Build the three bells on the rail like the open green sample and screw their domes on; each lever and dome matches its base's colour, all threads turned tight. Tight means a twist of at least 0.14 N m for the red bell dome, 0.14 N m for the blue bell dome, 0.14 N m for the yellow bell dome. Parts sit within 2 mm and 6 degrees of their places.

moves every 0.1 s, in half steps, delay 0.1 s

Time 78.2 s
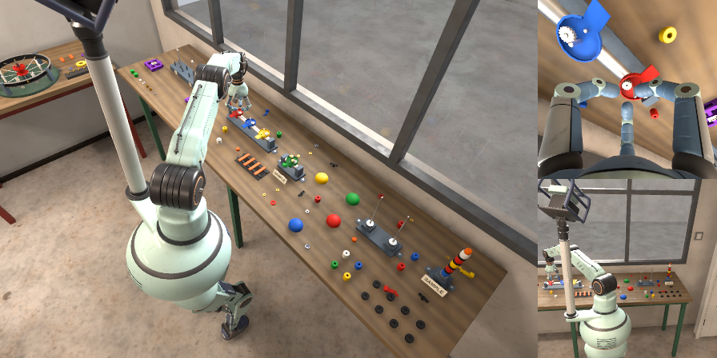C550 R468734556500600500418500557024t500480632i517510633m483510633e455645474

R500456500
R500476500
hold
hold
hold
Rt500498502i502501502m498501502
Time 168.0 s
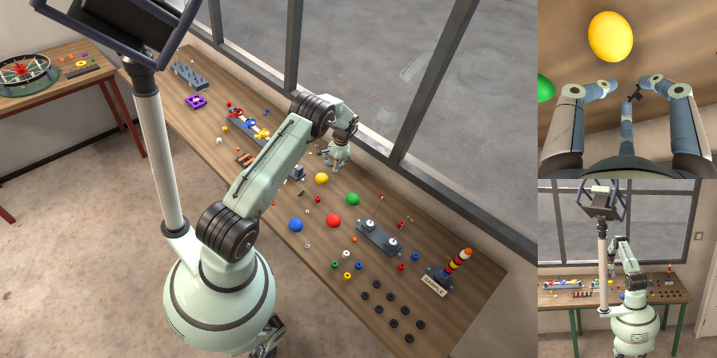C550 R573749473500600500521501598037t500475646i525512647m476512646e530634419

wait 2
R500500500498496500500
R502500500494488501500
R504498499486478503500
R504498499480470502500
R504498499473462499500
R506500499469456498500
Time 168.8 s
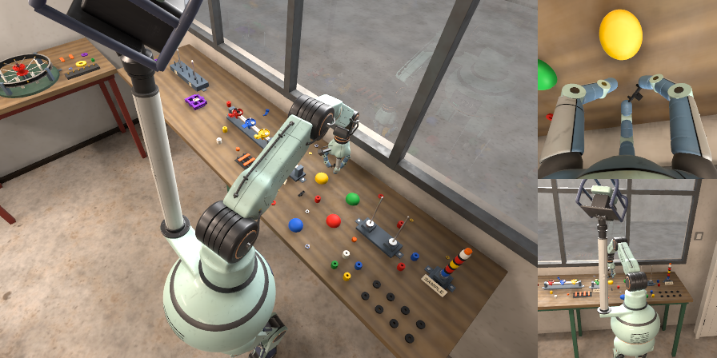C550 R574748473500599488502512599037t500475646i525512647m476512646e529641422

R506502501466452494500
R504502501464448493500
R502504502465448488500
R500508500469452486500
R500508500475458485500
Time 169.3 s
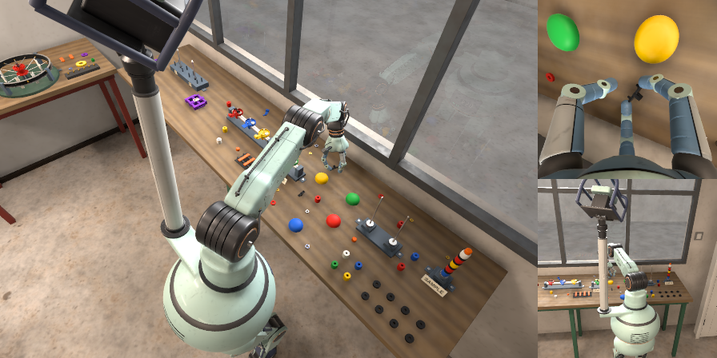C550 R576749472518591462461542582037t500475646i525512647m476512646e523654430

R500506500479466488500
R500504500486476490500
R500504500493484493500
R500508500497492496500
R500512500
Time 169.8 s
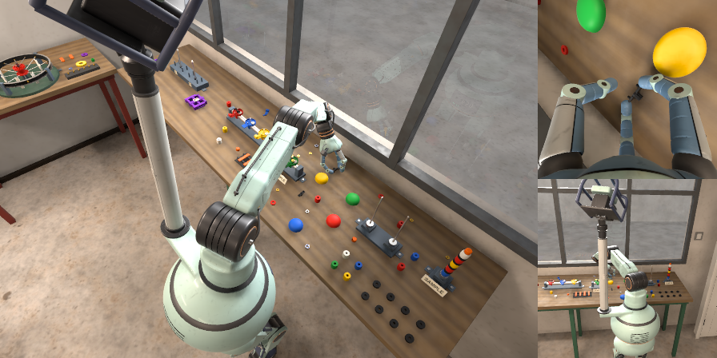C550 R576750472536582456448557564037t500475646i525512647m476512646e519655432

R500512500
R500508500
hold
hold
hold
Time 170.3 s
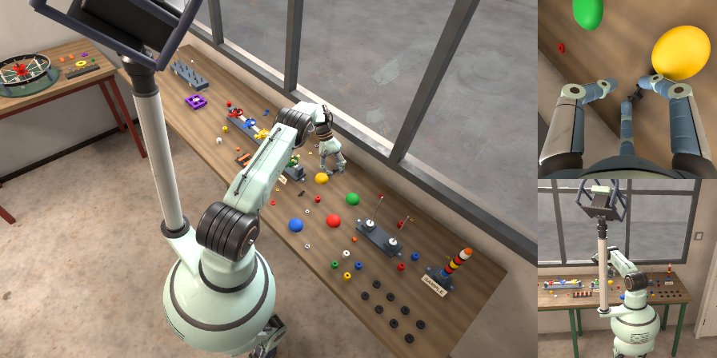C550 R576752472536582456448557563037t500475646i525512647m476512646e519657433

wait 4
Rt500499500
Rt500497500i499501499m501501499
Rt500494501i502503500m497503500
Rt500493501i503504500m496504500
Ri503503501m496504501
Ri503503500
R500498500i503503501
R500494500
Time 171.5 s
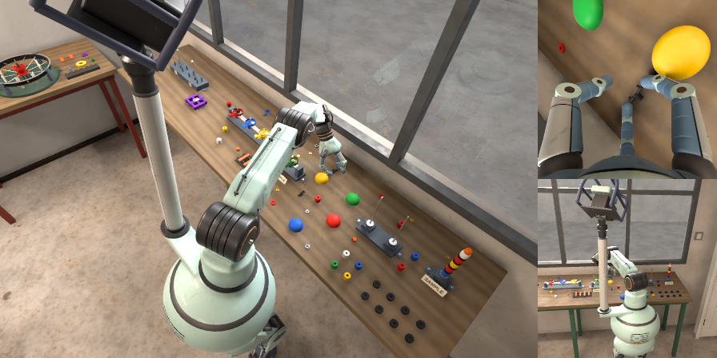C550 R576752472536582456448557563047t500468647i527515646m472515646e519656433

R500482500i503502501
R500470500i501500500
R500462498500502500500i499499500
R497462496502504500500
R497466496508510498500
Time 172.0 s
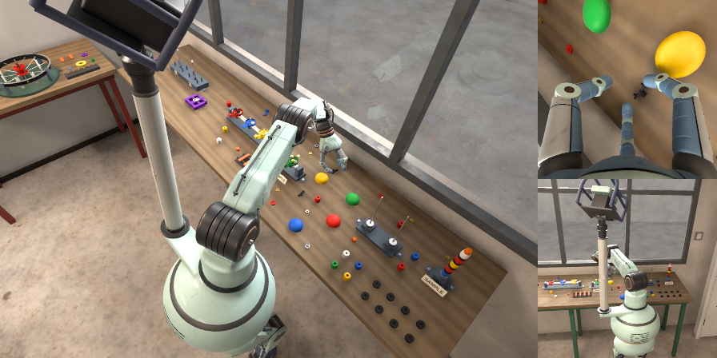C550 R576745472536582456448557564050t500468647i529517647m471517647e519650431

R497480494514518497500
R497490493520524498500
R497494493526532499500
R495494493530540498500
R494494491535548499500
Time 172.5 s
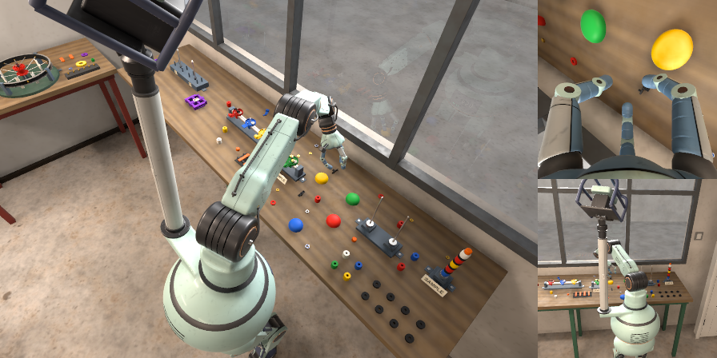C550 R575741471530588463462547580049t500468647i528516647m471517647e520641428

R494494491537554503500
R495496493540560507500
R497498493541568511500
R495498495538574515500
R495498497536580519500
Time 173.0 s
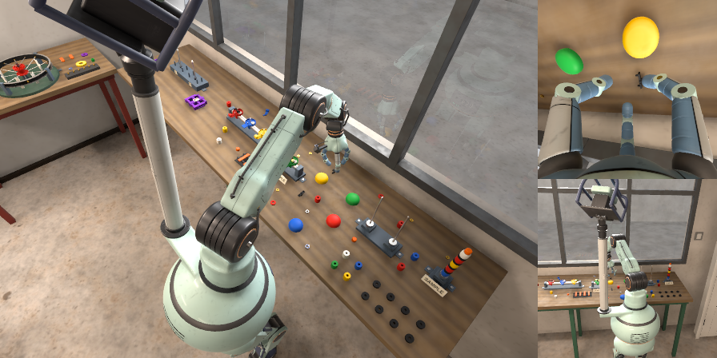C550 R573740469513598484511515598049t500468647i528516647m471517647e525629420

R495498497535582526500
R498500498533584532500
R498500500528586537500
R500500502522584543500
R502500502519582547500m501500500
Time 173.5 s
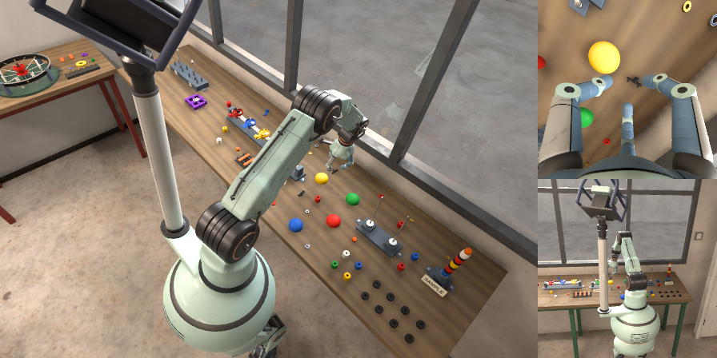C550 R571740470485597517582503557049t500468647i528516647m471517647e534625409

R502502502514578552500
R505502503511572555500
R507502505507566556500
R507502505505560558500
R507504503501554557500
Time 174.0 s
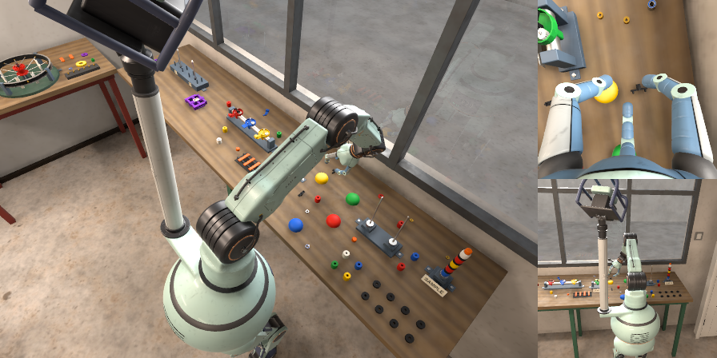C550 R571740471465583542592539500049t500468647i528516647m472517647e542630404

R509506502498546553500
R509506502499540549500
R509508504498534545500
R509508502497526537500
R509510502496520531500
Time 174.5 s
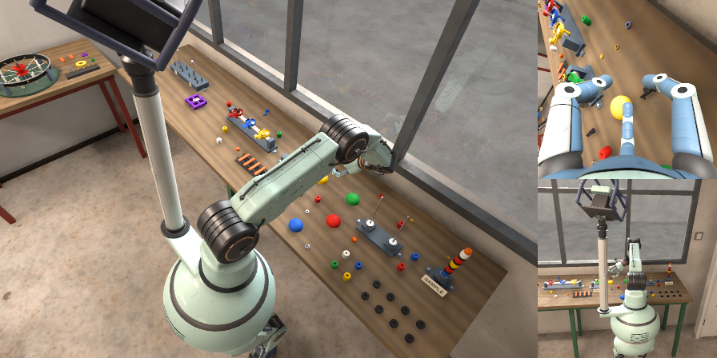C550 R573740473451563560556576466049t500468647i528516647m472517647e550641401

R507508503497514525500
R505510503499510516500
R504508501500506508500
hold
hold
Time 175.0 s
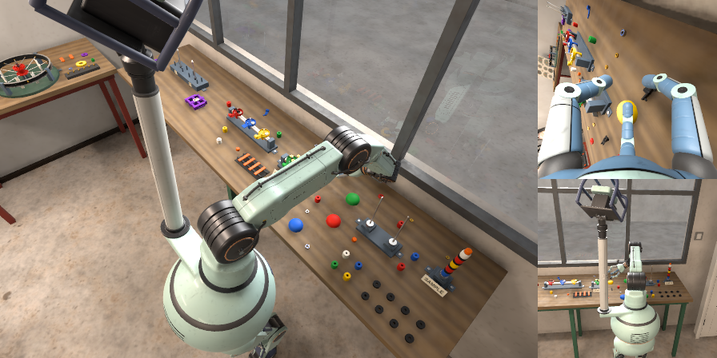C550 R575742474447554565534584458049t500468647i528516647m472517647e553649400

hold
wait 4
R498510502500498500500
R497520505
R497526505500498500500
R499526504
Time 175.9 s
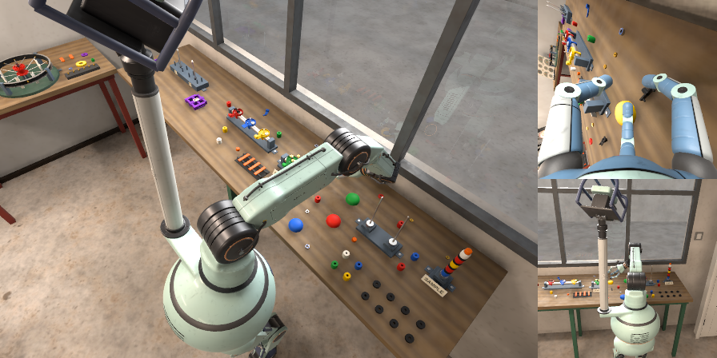C550 R574745474446554564535584458049t500468647i528516647m472517647e553651401

R498528502
R500522500
R500518500
R500514500
hold
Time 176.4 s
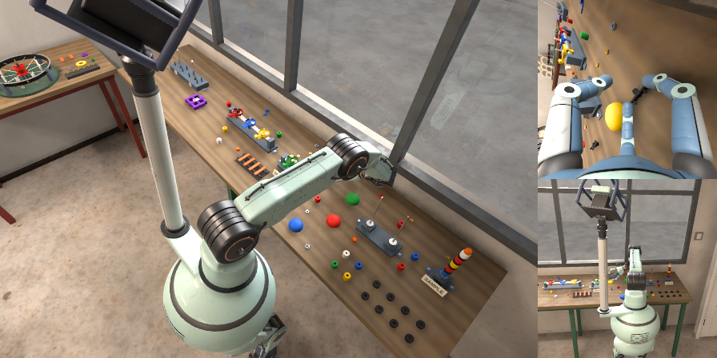C550 R574751475446554564535584458049t500468647i528516647m472517647e554657402

Ri500501500
Rm499502500
Ri500502500
Ri500503500m499503500
hold
hold
R500504500i500504500m499504501
R500504498
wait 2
Rt500506500i495500501m505500501
Rt500503499i499501500m502501500
R500504500t500504499i495499499m505499499
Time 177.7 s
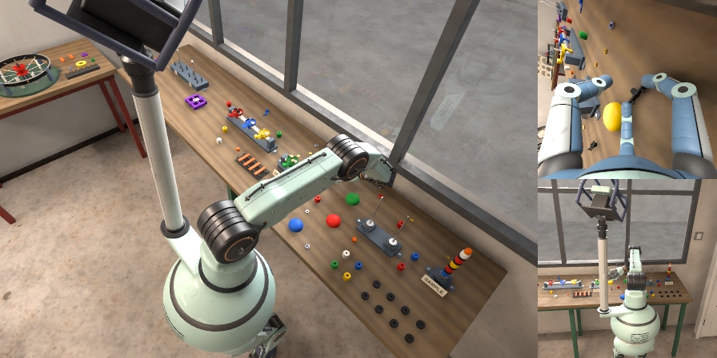C550 R574752474446554564535584458047t500468647i528515646m473514646e554657402

Rt500504499i495498499m505498499
Rm505499499
R500502500m504499499
hold
Ri496500499
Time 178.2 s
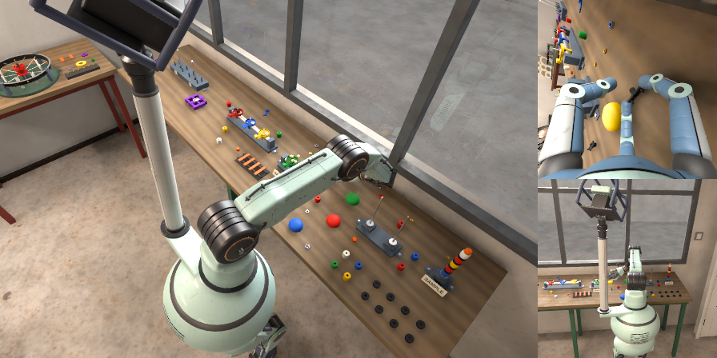C550 R574752474446554564535584458037t500475646i525512646m476512646e554658402

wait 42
R500500500
R500496500
R500490500
R500484500
R500480500
R500480500
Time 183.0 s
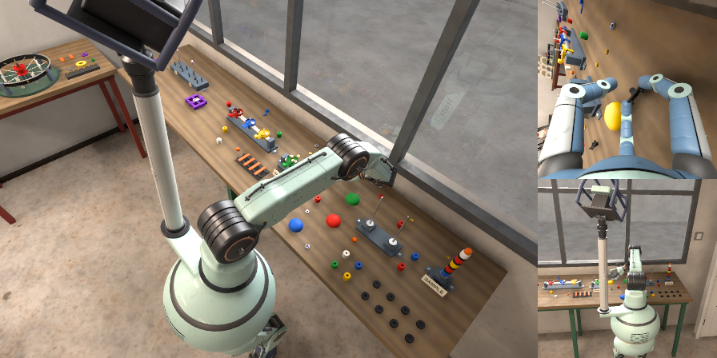C550 R574750474446554564535584458037t500475646i525512646m476512646e554655401

R500482500
R500490500
R500496500
hold
hold
hold
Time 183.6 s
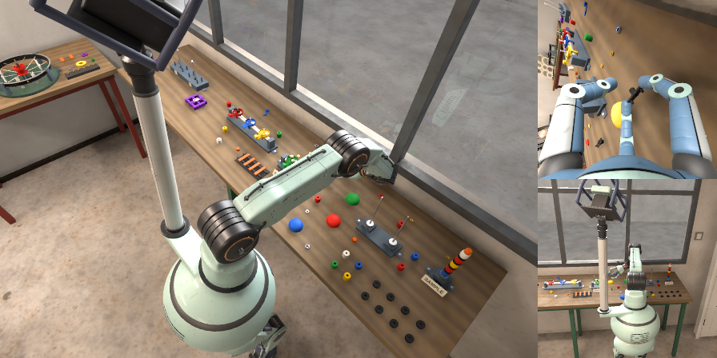C550 R574747474446554564535584458036t500476646i525512646m475512646e553653401

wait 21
Rt500501501
Rt500502500i498500499m502500499
hold
Rt500502500
Rt500502500
Rt500502500
Rt500502500
hold
hold
R500500500497500496500
R498500502493500493500
R496498503483500487500
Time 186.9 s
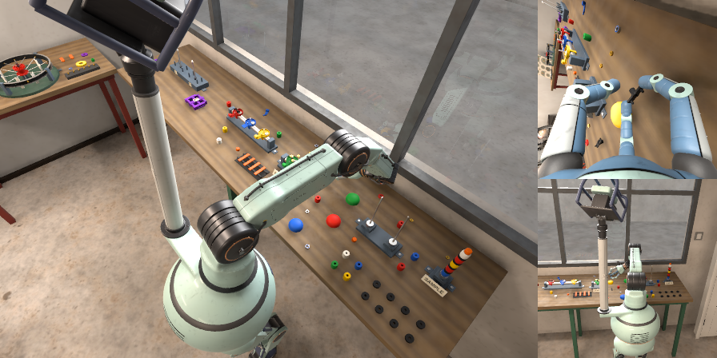C550 R574747474447556563536583457034t500479646i525512646m475512646e553653401

R497498505476500480500
R495496507470500473500
R493498507464500470500
R493498507457500466500
R491500508454500462500
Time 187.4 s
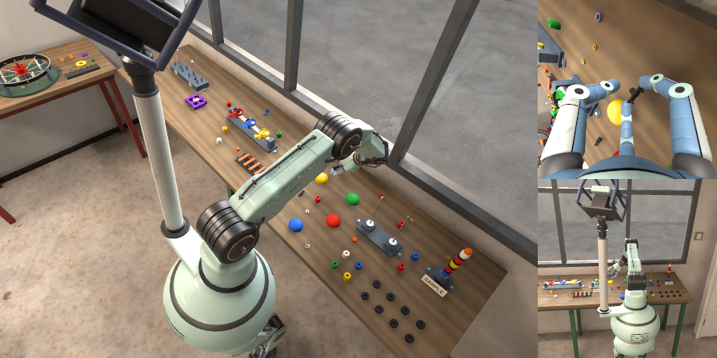C550 R573747475465584541554554436034t500480646i525512646m475512646e544638408

R492502510451500458500
R492502510449500457500
R492504510451500456500
R494504509454500460500
R495506507456502462500
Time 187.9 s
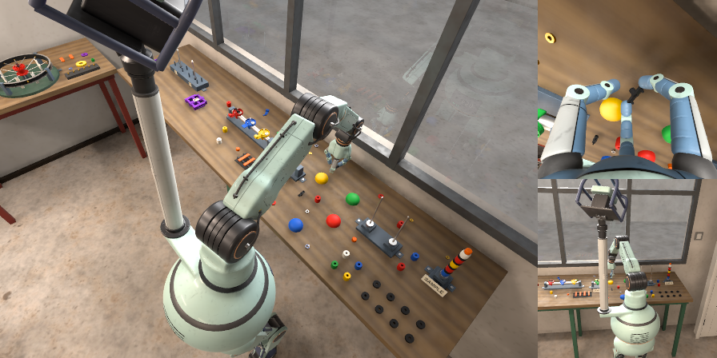C550 R572748476497600504565505424034t500480646i525512646m475512646e532634417

R495508505459502465500
R497506505466500470500
R496506503471500477500
R498504500479500484500
R498504500488500488500
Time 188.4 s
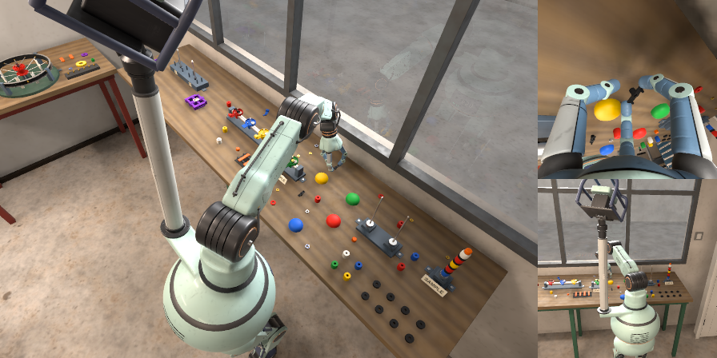C550 R572750477524593471560463429034t500480646i525512646m475512646e521646429

hold
R500500498498500498500
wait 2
Rt500501500
Rt500502500
hold
Rt500502500
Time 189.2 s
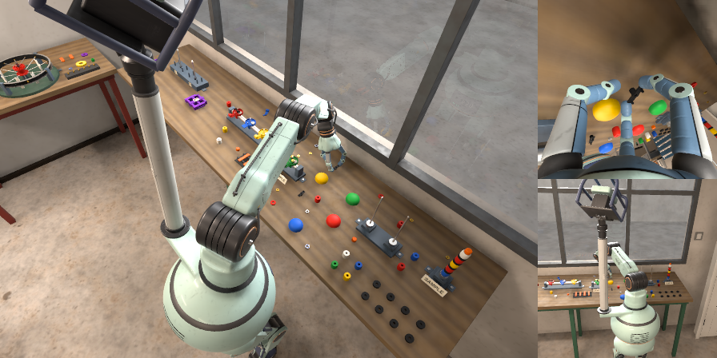C550 R572750476526591469559459430033t500481646i525512646m475512646e520648430

Rt500502500
Rt500502500
Rt500502500
hold
hold
Rt500502500
hold
Rt500502500
Rt500502500
Rt500502500
Rt500502500
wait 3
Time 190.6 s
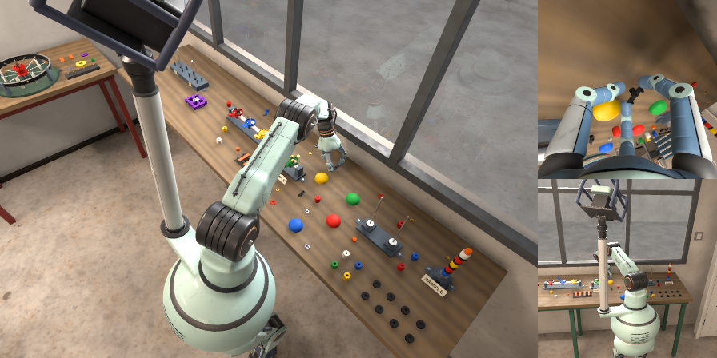C550 R572750476526591469559459430028t500489646i525512646m475512646e520648430

Rt500502500
hold
hold
Rt500503499
Rt500503499
Rt500503499
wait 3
Rt500503499
hold
Rt500503499
Rt500503499
hold
Rt500503498
hold
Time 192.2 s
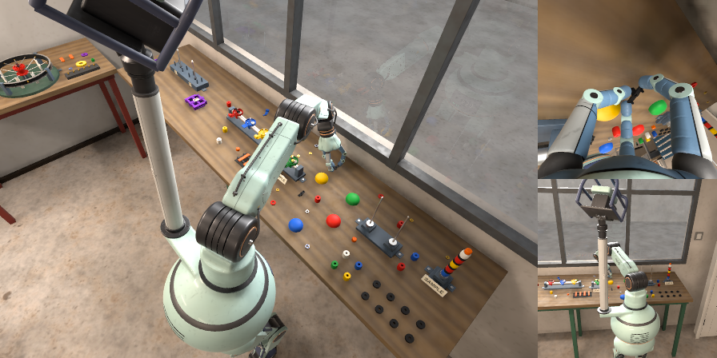C550 R572750476526591469559459430022t500499642i525512646m475512646e520648430

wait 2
R500510500
R500518500
R500520500
R500518500
R500514500
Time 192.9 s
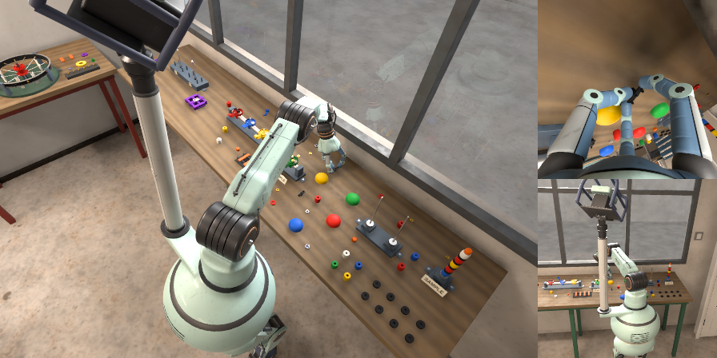C550 R572753476526591469559459430021t500500642i525512646m475512646e520650430

R500510500
R500506500
hold
hold
R500502500
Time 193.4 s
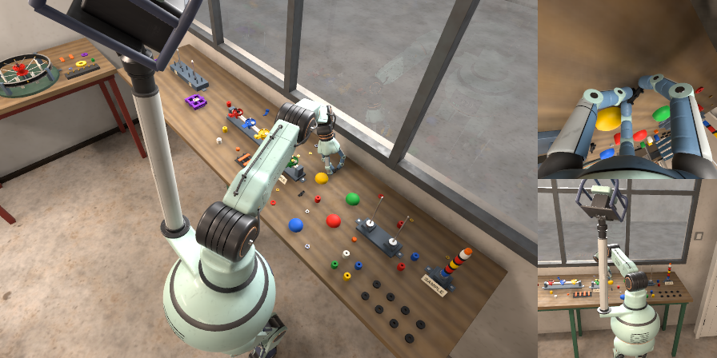C550 R572755476526591469559459430021t500500641i525512646m476512646e521651431

R500504500
hold
R500504500
hold
Rt500501500m501500500
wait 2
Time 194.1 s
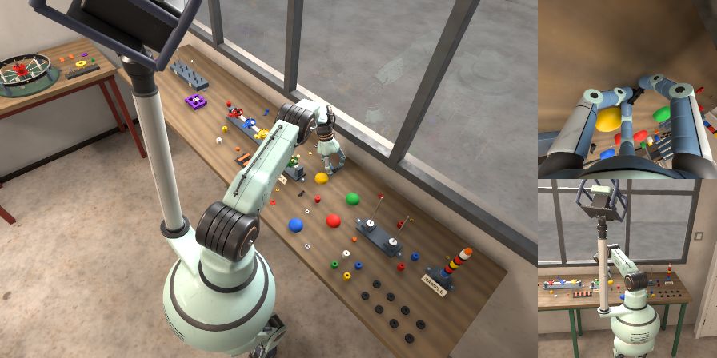C550 R572755477526591469559459430021t500501641i525513646m475513645e521652431

Ri501501499m499501499
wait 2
Ri502501501m497501501
Ri503501501m497501501
Rm497501501
Ri503501501m497501501
Rm496501501
Rt500500499
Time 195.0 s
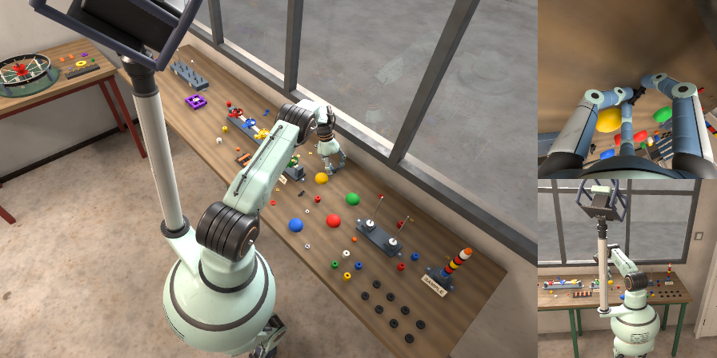C550 R572755476526591469559459430027t500501642i529514646m473514645e521652431

Ri502501500
Rm497500500
Rt500501499
R500500500i500500499m498500500
R500492500t500499500
R500484500t500499500i499500500m500501501
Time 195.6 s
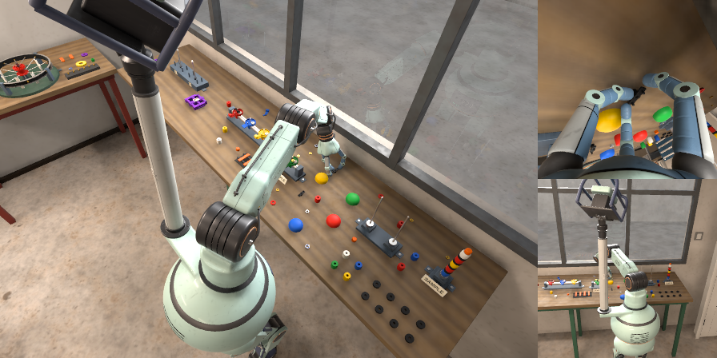C550 R572755476526591469559459430030t500502640i530515645m469515645e521651431

R500478500m501501500
R500474500502500502500i499501501m502501501
R504468497512502510500t500501499
R506464489522502518500i500501501
R510464480529502525500t500502499m500501500
